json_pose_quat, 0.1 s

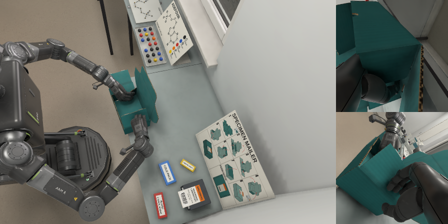R 498 -113 106, 27 34 -90, -16 94 31, 27, tips 15 24 124, 21 65 124, 4 69 125, -12 70 122, -28 72 109. L 497 114 22, 74 1 -67, -2 100 0, 0, tips 16 -39 124, 21 -54 125, 5 -50 125, -12 -47 120, -28 -49 109. Base. Camera 410 -531 1200, 21 37 -90, 95 -30 10
{"right": {"position": [0.498, -0.113, 0.106], "rotation": [0.148, -0.058, 0.973, 0.166], "gripper": 0.027, "thumb": [0.015, 0.024, 0.124], "index": [0.021, 0.065, 0.124], "middle": [0.004, 0.069, 0.125], "ring": [-0.012, 0.070, 0.122], "little": [-0.028, 0.072, 0.109]}, "left": {"position": [0.497, 0.114, 0.022], "rotation": [0.404, -0.010, 0.915, 0.003], "gripper": 0.000, "thumb": [0.016, -0.039, 0.124], "index": [0.021, -0.054, 0.125], "middle": [0.005, -0.050, 0.125], "ring": [-0.012, -0.047, 0.120], "little": [-0.028, -0.049, 0.109]}, "base": [0.000, 0.000, 0.000]}

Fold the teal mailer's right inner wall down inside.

{"right": {"position": [0.499, -0.099, 0.093], "rotation": [0.151, -0.047, 0.985, 0.074], "gripper": 0.031, "thumb": [0.015, 0.025, 0.124], "index": [0.021, 0.071, 0.126], "middle": [0.004, 0.071, 0.125]}, "left": {"position": [0.496, 0.113, 0.018], "rotation": [0.406, -0.011, 0.914, 0.002], "thumb": [0.016, -0.055, 0.117], "index": [0.020, -0.046, 0.122], "middle": [0.005, -0.045, 0.122], "ring": [-0.012, -0.045, 0.119]}, "base": [0.000, 0.000, 0.001]}
